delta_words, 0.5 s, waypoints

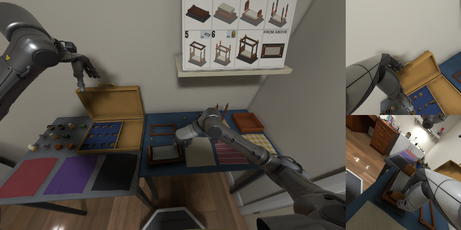R 39 556 312, -11 99 -1, -99 -11 -12, 9, tips 16 32 134, 16 69 135, 7 45 78, -11 43 71. L -357 259 459, 0 100 0, 7 0 -100, 104, tips 9 10 133, 25 -112 135, 7 -113 135, -11 -113 131. Base. Head -4 45. Camera 631, 0 71 70, 100 0 0

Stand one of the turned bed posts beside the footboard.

R right 12 up 35 away 4 open 3t500498500i500502500m499501503r500500500 L right 0 tipaway 0 B500500500
